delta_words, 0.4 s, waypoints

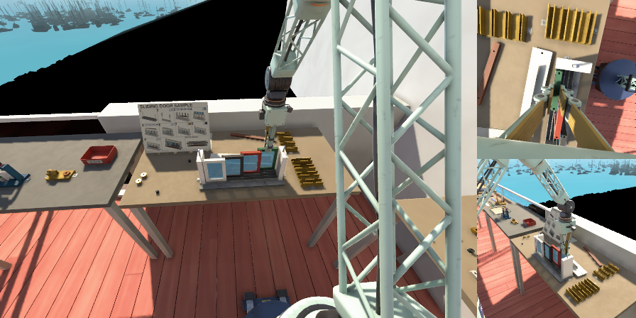R 151 594 711, 0 100 0, 8 0 -100, 15. Base. Camera 782, 0 69 72, 100 0 0

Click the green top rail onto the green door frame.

R up 3 tipaway 0 close 15 B500500500
